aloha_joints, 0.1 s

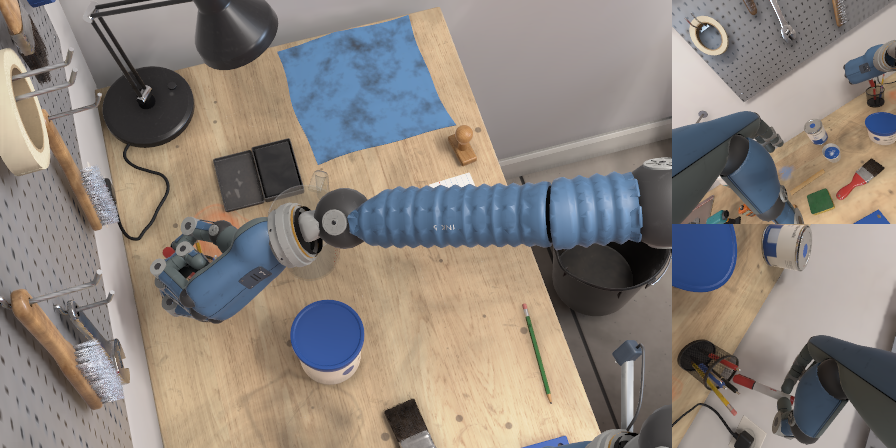R joints 102 -4 -44 38 -79 16 32, 1115 -507 238, 62 -70 -36, 66 71 -23, 0, tips 31 55 176, 33 90 179, 11 72 101, -19 69 90. L joints 133 13 59 83 100 61 -114, 773 11 383, 0 0 -100, -100 0 0, 154, tips 26 17 196, 37 -167 199, 7 -168 200, -22 -169 194. Torso joints 333. Camera 977 220 1713, -7 -43 -90, -97 25 -4
[2.321, 0.221, 1.022, 1.452, 1.746, 1.063, -1.984, 1.00, 0.026, 0.017, 0.196, 0.037, -0.167, 0.199, 0.007, -0.168, 0.200, -0.022, -0.169, 0.194, 1.773, -0.068, -0.767, 0.663, -1.378, 0.287, 0.550, 0.00, 0.031, 0.055, 0.176, 0.033, 0.090, 0.179, 0.011, 0.072, 0.101, -0.019, 0.069, 0.090, 0.333]

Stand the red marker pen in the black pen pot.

[2.321, 0.221, 1.022, 1.451, 1.746, 1.063, -1.984, 1.00, 0.026, 0.017, 0.196, 0.037, -0.167, 0.199, 0.007, -0.168, 0.200, -0.022, -0.169, 0.194, 1.736, -0.068, -0.754, 0.654, -1.317, 0.248, 0.471, 0.00, 0.032, 0.061, 0.174, 0.034, 0.085, 0.176, 0.011, 0.072, 0.101, -0.019, 0.069, 0.090, 0.333]
